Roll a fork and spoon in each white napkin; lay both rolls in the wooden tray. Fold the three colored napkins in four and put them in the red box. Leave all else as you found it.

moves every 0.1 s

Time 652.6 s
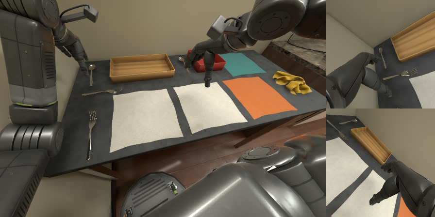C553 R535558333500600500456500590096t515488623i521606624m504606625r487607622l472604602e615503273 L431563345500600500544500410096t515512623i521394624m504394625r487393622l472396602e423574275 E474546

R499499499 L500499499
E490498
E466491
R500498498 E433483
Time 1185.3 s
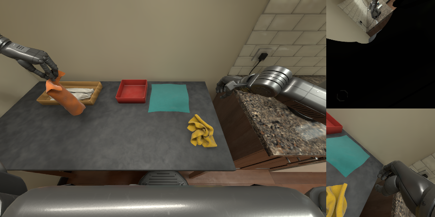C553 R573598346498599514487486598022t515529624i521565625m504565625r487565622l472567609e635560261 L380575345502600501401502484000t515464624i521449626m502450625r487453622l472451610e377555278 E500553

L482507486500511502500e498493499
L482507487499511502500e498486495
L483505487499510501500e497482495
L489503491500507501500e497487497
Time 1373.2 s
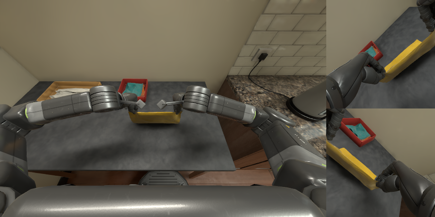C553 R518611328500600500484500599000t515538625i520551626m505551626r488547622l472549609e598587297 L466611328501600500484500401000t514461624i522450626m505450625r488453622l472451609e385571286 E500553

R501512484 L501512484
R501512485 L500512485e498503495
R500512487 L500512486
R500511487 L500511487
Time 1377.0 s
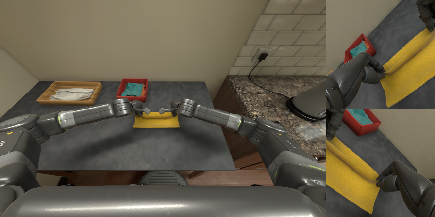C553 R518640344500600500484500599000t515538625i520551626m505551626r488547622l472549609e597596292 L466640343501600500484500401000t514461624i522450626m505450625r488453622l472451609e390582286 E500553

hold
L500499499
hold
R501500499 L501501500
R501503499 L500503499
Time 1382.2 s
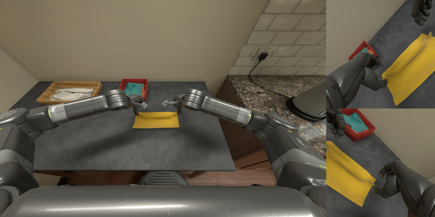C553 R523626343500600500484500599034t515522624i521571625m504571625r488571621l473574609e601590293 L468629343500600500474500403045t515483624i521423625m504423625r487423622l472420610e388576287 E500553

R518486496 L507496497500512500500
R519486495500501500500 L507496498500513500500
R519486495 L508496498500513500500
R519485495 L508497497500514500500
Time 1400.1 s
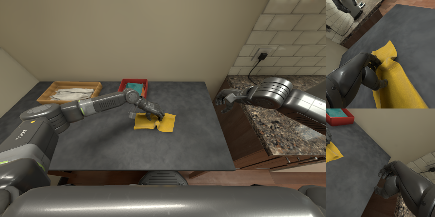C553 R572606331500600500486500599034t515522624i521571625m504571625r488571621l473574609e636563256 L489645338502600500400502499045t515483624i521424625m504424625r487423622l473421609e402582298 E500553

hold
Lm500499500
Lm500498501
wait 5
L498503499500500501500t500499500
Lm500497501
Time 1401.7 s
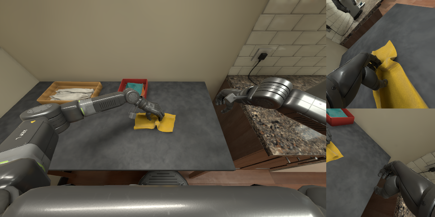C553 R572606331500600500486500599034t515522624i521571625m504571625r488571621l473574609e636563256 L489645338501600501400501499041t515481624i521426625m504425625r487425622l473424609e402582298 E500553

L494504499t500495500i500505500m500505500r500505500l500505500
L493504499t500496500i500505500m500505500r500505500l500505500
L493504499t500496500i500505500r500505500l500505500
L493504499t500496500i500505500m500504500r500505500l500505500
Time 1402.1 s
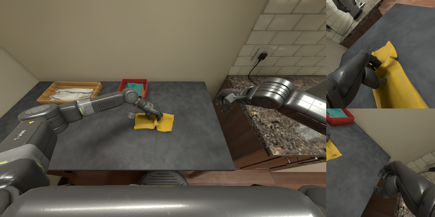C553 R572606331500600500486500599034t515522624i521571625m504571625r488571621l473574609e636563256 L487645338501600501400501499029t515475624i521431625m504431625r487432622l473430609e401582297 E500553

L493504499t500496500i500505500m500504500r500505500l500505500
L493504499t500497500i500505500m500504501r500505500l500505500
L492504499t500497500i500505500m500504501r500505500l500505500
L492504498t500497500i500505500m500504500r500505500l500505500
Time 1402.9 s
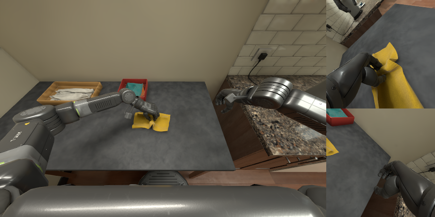C553 R572606331500600500486500599034t515522624i521571625m504571625r488571621l473574609e636563256 L484645338501600500400501499012t515468625i521442626m504441625r487444622l472443609e399581295 E500553

L496505499t500495500i500504499m500504500r500505500l500506500
Lt500494499i500501499m500504500r500506500l500506500
Lt500493499m500504500r500506500l501506500
Lt500498499m500505500
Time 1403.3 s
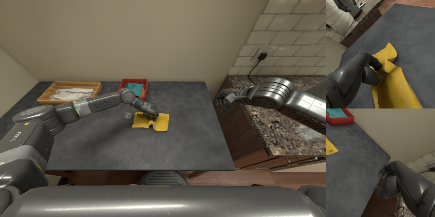C553 R572606331500600500486500599034t515522624i521571625m504571625r488571621l473574609e636563256 L484645338501600500400501499008t515466625i521442625m504445625r487451622l472449610e399581295 E500553

hold
Lt500496499m500499500r500497500l500498500
Lt501483495i499507498m500502499l500496500
Lt503471489i499513495m500505497
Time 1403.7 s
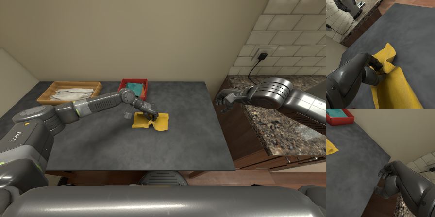C553 R572606331500600500486500599034t515522624i521571625m504571625r488571621l473574609e636563256 L484645338501600500400501499002t515463624i521444625m504447625r487450622l473448609e399581295 E500553

Lt504464483i499517493m500508496
Li499516493
Lm501509496
Li499517493r500501500l500501500
L498504499t505469484
hold
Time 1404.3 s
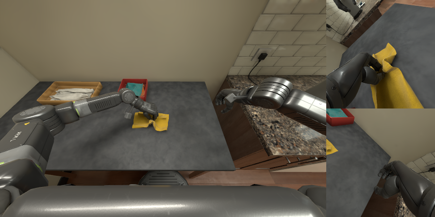C553 R572606331500600500486500599034t515522624i521571625m504571625r488571621l473574609e636563256 L484645338501600500400501499000t515460623i519444625m504446625r487449622l473448609e399581295 E500553

L498503499
Lt505468484
hold
Li501518492
Lm500510495r500501499
Lt504468483l500501500
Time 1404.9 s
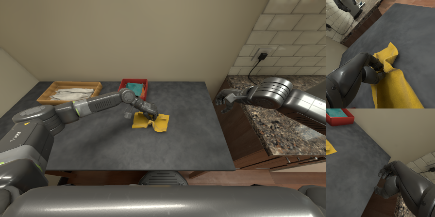C553 R572606331500600500486500599034t515522624i521571625m504571625r488571621l473574609e636563256 L484645338501600500400501499000t517460624i524444625m503446625r487449622l473448609e399581295 E500553

Lr501502499
hold
Lm502510496
L499499499500500500500
L499497499
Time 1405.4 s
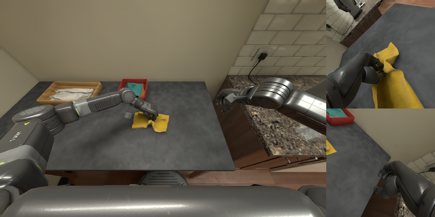C553 R572606331500600500486500599034t515522624i521571625m504571625r488571621l473574609e636563256 L484645338501600500400501499000t518460624i525445625m504447625r488450622l473449609e399581295 E500553

L499496498
L500492498499501500500
L500487499
L500483500m501511495
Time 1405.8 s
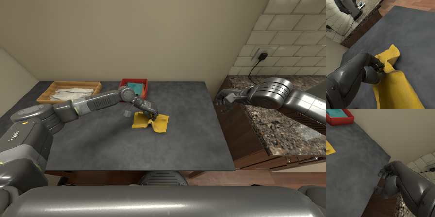C553 R572606331500600500486500599034t515522624i521571625m504571625r488571621l473574609e636563256 L484641338501600500400501500000t518460624i525445625m504447625r488450622l473449609e399580296 E500553

L500481499
L499481499
L499483499t502467483
L498485499
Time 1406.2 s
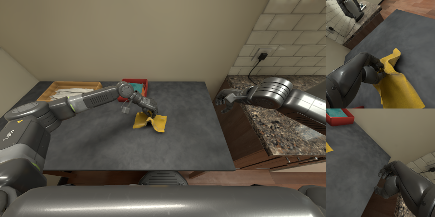C553 R572606331500600500486500599034t515522624i521571625m504571625r488571621l473574609e636563256 L484635338501600500400501500000t518460624i525445625m505447626r488450622l473449609e397577296 E500553

L499487498
L499491499500500501500
hold
hold
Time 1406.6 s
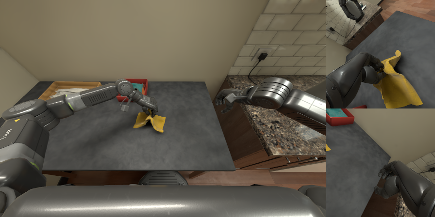C553 R572606331500600500486500599034t515522624i521571625m504571625r488571621l473574609e636563256 L484632338500600499400500500000t518460624i525445625m505447626r488450622l473449609e397576296 E500553

hold
hold
L499493499
L499486499
L498481499
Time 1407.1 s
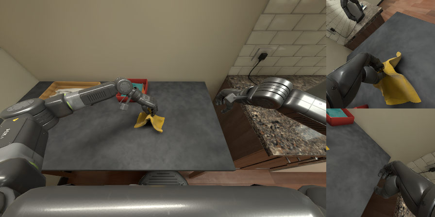C553 R572606331500600500486500599034t515522624i521571625m504571625r488571621l473574609e636563256 L484629338500600500400500500000t518460624i525445625m505447626r488450622l473449609e397575296 E500553

L498481499
L497480499e495489500
L497480499500499500500e495488500
L496480498500497499500
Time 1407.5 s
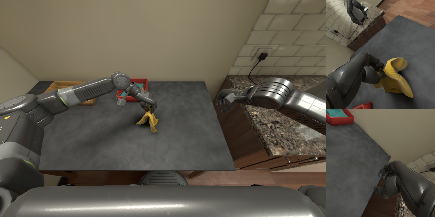C553 R572606331500600500486500599034t515522624i521571625m504571625r488571621l473574609e636563256 L483621337500600500400500499000t518460624i525445625m505447626r488450622l473449609e395571297 E500553

L495479498500494499500
L492477497500491499500
L489476496500487499500
L487478496500485499500
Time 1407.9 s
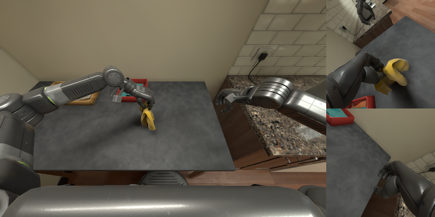C553 R572606331500600500486500599034t515522624i521571625m504571625r488571621l473574609e636563256 L480613336501600500401501485000t518460624i525445625m505447626r488450622l473449609e391567294 E500553

L485482496500484499500
L485489495500483499500
L485496495501482499500
L486499495501482499500
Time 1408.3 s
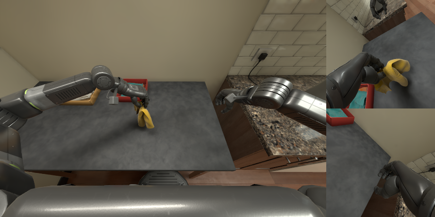C553 R572606331500600500486500599034t515522624i521571625m504571625r488571621l473574609e636563256 L474609335503600501407503463000t518460624i525445625m505447626r488450622l473449609e384564288 E500553

L485500496501482500500
L485500496500481500500e487494485
L485500495501481499500
L485499495501481499500
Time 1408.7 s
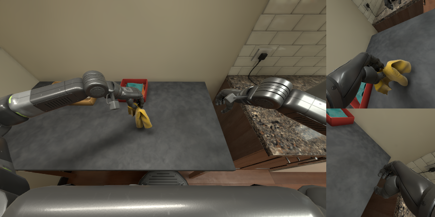C553 R572606331500600500486500599034t515522624i521571625m504571625r488571621l473574609e636563256 L469610334503600503420504440000t518460624i525445625m505447626r488450622l473449609e379562282 E500553

L485499495501480499500
L485499496501480500500
L485499496501481500500
L485499496500482500500
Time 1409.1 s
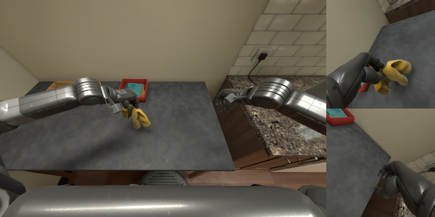C553 R572606331500600500486500599034t515522624i521571625m504571625r488571621l473574609e636563256 L463610332502600505438505422000t518460624i525445625m505447626r488450622l473449609e376563276 E500553

L485500496500482499500
L485500496501482499500
L486499496501483499500
L487499496501484500500
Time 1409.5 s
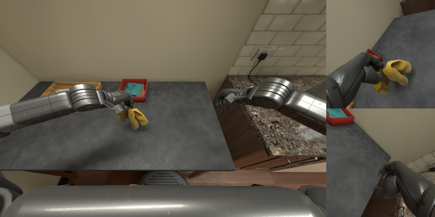C553 R572606331500600500486500599034t515522624i521571625m504571625r488571621l473574609e636563256 L457610331502600506459507409000t518460624i525445625m505447626r488450622l473449609e374563272 E500553

L488499497500485500500
L489500497500486500500
L488500497500486500500
L489500497501487500500
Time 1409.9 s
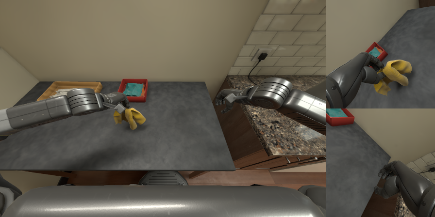C553 R572606331500600500486500599034t515522624i521571625m504571625r488571621l473574609e636563256 L453610330501600507477507403000t518460624i525445625m505447626r488450622l473449609e373564271 E500553

L489499497501488500500
L490499497500489500500
L491499497500489500500
L491500498500489500500e500498501
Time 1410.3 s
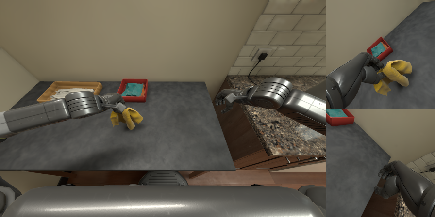C553 R572606331500600500486500599034t515522624i521571625m504571625r488571621l473574609e636563256 L449610329500600508493508401000t518460624i525445625m505447626r488450622l473449609e373564270 E500553

L492500498501490500500
L494499498500493500500
L498499499
hold
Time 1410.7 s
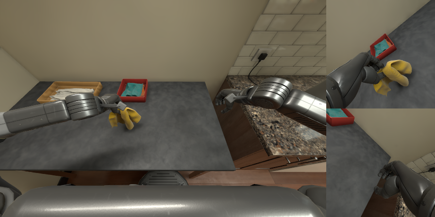C553 R572606331500600500486500599034t515522624i521571625m504571625r488571621l473574609e636563256 L447610328500600508501508400000t518460624i525445625m505447626r488450622l473449609e373564270 E500553

hold
hold
hold
hold
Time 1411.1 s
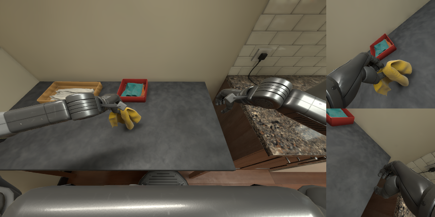C553 R572606331500600500486500599034t515522624i521571625m504571625r488571621l473574609e636563256 L447610328500600508500508400000t518460624i525445625m505447626r488450622l473449609e373564270 E500553

L500500500
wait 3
L500499500
hold
L500500500
L500504500
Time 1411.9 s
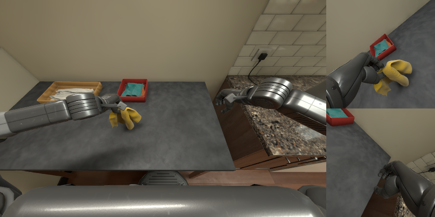C553 R572606331500600500486500599034t515522624i521571625m504571625r488571621l473574609e636563256 L447610328500600508500508400000t518460624i525445625m505447626r488450622l473449609e373564271 E500553

L500508501
L500511501499500499500
L499511501
L499512501499500500500
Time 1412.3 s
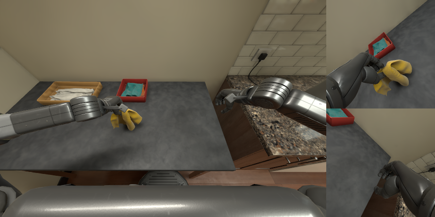C553 R572606331500600500486500599034t515522624i521571625m504571625r488571621l473574609e636563256 L447614329500600507500507400000t518460624i525445625m505447626r488450622l473449609e373565270 E500553

L499512502
L500512503499500500500
L500512504499500500500
L500513504498500500500
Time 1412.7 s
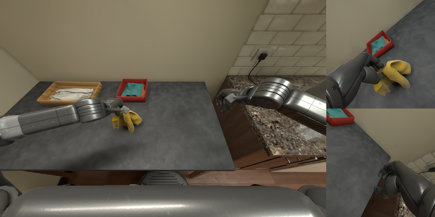C553 R572606331500600500486500599034t515522624i521571625m504571625r488571621l473574609e636563256 L447619330500600506500506400000t518460624i525445625m505447626r488450622l473449609e374567271 E500553

L500513505
L500513507498500500500
L499513509
L499513511498500500500
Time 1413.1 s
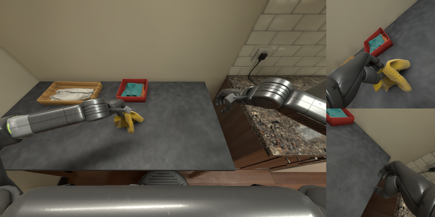C553 R572606331500600500486500599034t515522624i521571625m504571625r488571621l473574609e636563256 L447625333500600503500503400000t518460624i525445625m505447626r488450622l473449609e375569272 E500553

L500513513
L500513515498500500500
L500512516
L500512516499500500500e506501510
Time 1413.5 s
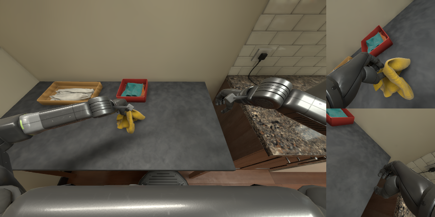C553 R572606331500600500486500599034t515522624i521571625m504571625r488571621l473574609e636563256 L447630339500600501500501400000t518460624i525445625m505447626r488450622l473449609e377572275 E500553

L500512515499500500500e506502509
L499512515
L499512514
L499512514
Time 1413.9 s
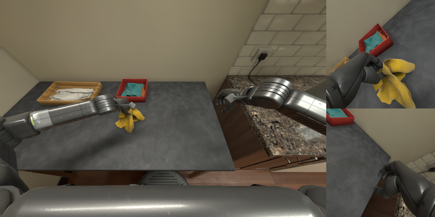C553 R572606331500600500486500599034t515522624i521571625m504571625r488571621l473574609e636563256 L447635345500600500500500400000t518460624i525445625m505447626r488450622l473449609e380573278 E500553

L500510514
L500509514
L500507514
L500506513
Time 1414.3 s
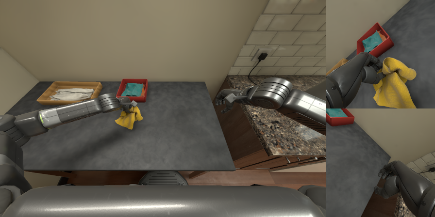C553 R572606331500600500486500599034t515522624i521571625m504571625r488571621l473574609e636563256 L447639350500600500500500400000t518460624i525445625m505447626r488450622l473449609e382575281 E500553

L500505512
L500504512
L499504512
L499503511
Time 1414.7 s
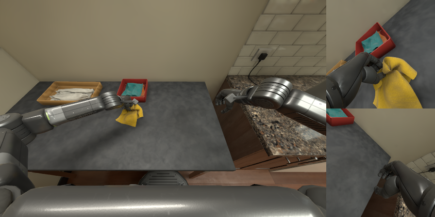C553 R572606331500600500486500599034t515522624i521571625m504571625r488571621l473574609e636563256 L447641355500600500500500400000t518460624i525445625m505447626r488450622l473449609e384577283 E500553

L500502511
L500502511
L500501510
L499501506
